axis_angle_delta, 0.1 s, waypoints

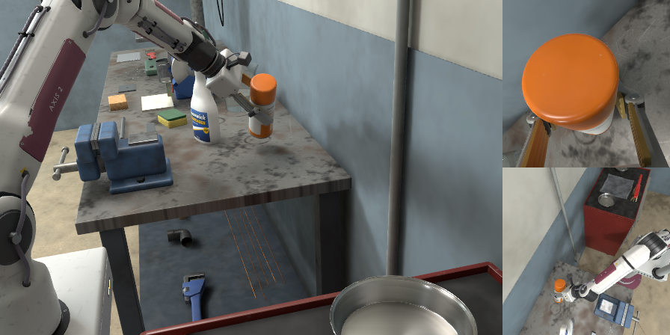R 549 559 128, 68 18 -71, -29 -82 -49, 64. Camera 283 -650 521, 16 90 -41, 98 -21 -8

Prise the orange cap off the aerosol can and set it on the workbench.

position: 1.1 2.7 -0.1; rotation: -0.55 -0.15 0.82 21.4; gripper: 5.7
